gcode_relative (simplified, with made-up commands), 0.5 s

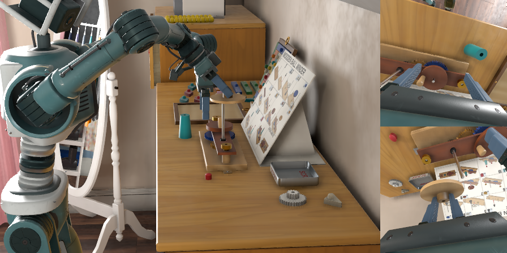R 533 -26 1246, 65 -1 -76, 1 100 -1, 27. L 483 157 1142, -1 1 -100, 1 100 1, 104. Base. Camera 333 -1754 1660, 5 96 -28, 100 -6 -1

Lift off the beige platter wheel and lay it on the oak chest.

T1 G91 G1 X7.5 Y-90.4 Z-71.7 A-0.3 B0.1 C-0.4 S0.5
T2 G91 G1 X41.5 Y-17.6 Z-19.8 A-0.2 B-0.2 C0.0 S104.1
